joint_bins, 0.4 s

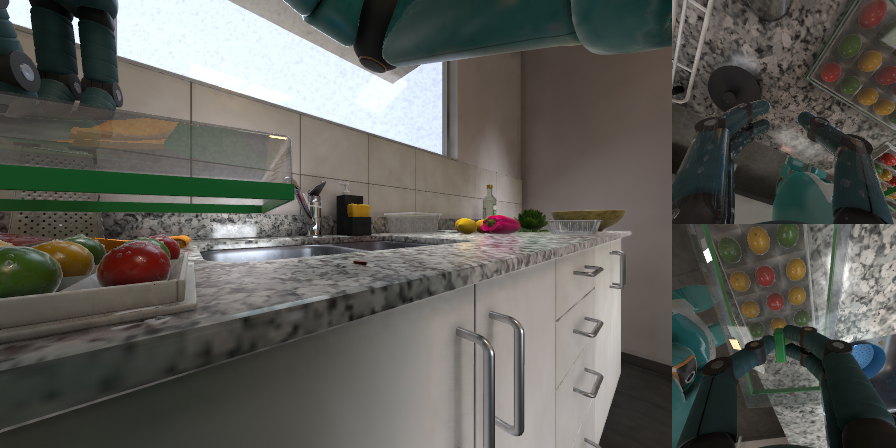R joints 143 45 -73 107 119 -94 106, 374 18 276, 0 0 -100, 98 -18 0, 7, tips 0 -17 145, 12 7 147, -12 7 146. L joints 138 113 -87 105 -71 107 -38, 409 454 270, 0 0 -100, 48 -88 0, 31, tips 0 24 146, 12 -23 147, -12 -23 146. Torso joints 349. Base. Head -34 0. Camera 165 -51 212, 83 -56 0, -56 -83 0

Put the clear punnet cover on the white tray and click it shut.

128 99 130 111 120 131 110 0 128 128 128 128 128 128 128 128 128 128 128 128 128 128 128 128 62 128 128 128 128 128 128 128 128 128 128 128 128 128 128 128
